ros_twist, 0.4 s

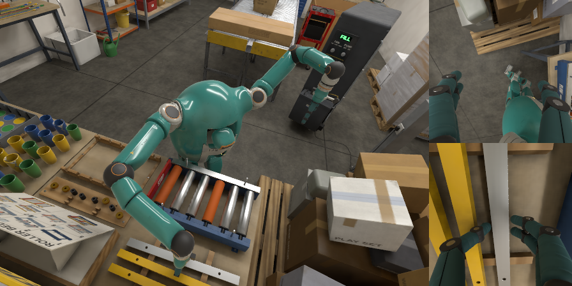R 522 -358 30, -2 2 -100, -72 70 3, 33, tips 0 -25 145, 12 25 146, -12 25 146. L 253 418 337, 0 0 -100, 45 -89 0, 126, tips 0 75 145, 12 -74 147, -12 -74 147. Base. Camera 698 -438 930, -55 39 -73, 46 88 12

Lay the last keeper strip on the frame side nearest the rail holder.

right_twist: {linear: {x: -0.003, y: 0.002, z: -0.017}, angular: {x: 0.00, y: 0.00, z: 0.00}}
right_gripper: {position: 0.015}
right_thumb: {thumb_x: 0.000, thumb_y: 0.025, thumb_z: 0.000}
right_index: {index_x: 0.000, index_y: -0.027, index_z: 0.000}
right_middle: {middle_x: 0.000, middle_y: -0.029, middle_z: 0.001}
left_twist: {linear: {x: 0.000, y: 0.000, z: 0.000}, angular: {x: 0.00, y: 0.00, z: 0.00}}
left_gripper: {position: 0.126}
left_thumb: {thumb_x: 0.000, thumb_y: 0.000, thumb_z: 0.000}
left_index: {index_x: 0.000, index_y: 0.000, index_z: 0.000}
left_middle: {middle_x: 0.000, middle_y: 0.000, middle_z: 0.000}
cmd_vel: {linear: {x: 0.000, y: 0.000}, angular: {z: 0.000}}
